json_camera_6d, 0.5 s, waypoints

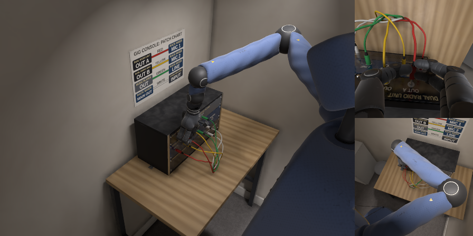R 52 107 1392, -10 77 63, -57 48 -67, 4, tips 0 -15 158, 15 11 159, -15 12 160. Base. Camera 1861, 1 -82 -58
{"arm": {"position": [0.052, 0.107, 1.392], "rotation": [0.812, 0.431, -0.393, -0.575, 0.475, -0.666], "gripper": 0.004, "thumb": [0.000, -0.015, 0.158], "index": [0.015, 0.011, 0.159], "middle": [-0.015, 0.012, 0.160]}, "base": [0.000, 0.000, 0.000]}

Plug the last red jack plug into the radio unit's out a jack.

{"arm": {"position": [0.042, 0.102, 1.397], "rotation": [0.816, 0.431, -0.384, -0.567, 0.474, -0.673], "gripper": 0.000, "thumb": [0.000, 0.004, 0.146], "index": [0.015, -0.003, 0.152], "middle": [-0.015, -0.005, 0.151]}, "base": [0.000, 0.000, 0.000]}
